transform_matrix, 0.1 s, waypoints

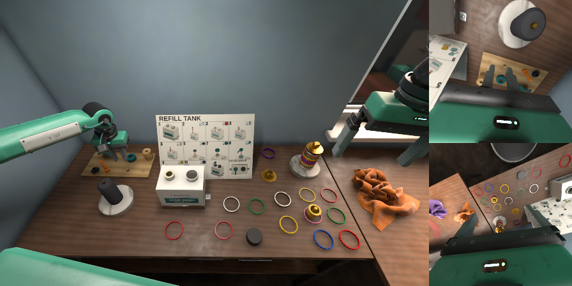R 429 -239 473, 0 0 -100, 1 100 0, 110. L 547 477 172, -1 1 -100, -29 96 1, 26. Base. Camera 135 16 749, 69 13 -71, 18 -98 0
right matrix: -1.000 0.008 0.003 0.429 0.008 1.000 0.001 -0.239 -0.003 0.001 -1.000 0.473; gripper: 0.110
left matrix: -0.957 -0.291 -0.008 0.547 -0.291 0.957 0.007 0.477 0.006 0.009 -1.000 0.172; gripper: 0.026
base: 0.000 0.000 0.000

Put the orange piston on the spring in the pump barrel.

right matrix: -1.000 0.000 -0.001 0.430 0.000 1.000 -0.001 -0.240 0.001 -0.001 -1.000 0.472
left matrix: -0.946 -0.323 -0.005 0.559 -0.323 0.946 0.007 0.548 0.003 0.009 -1.000 0.157
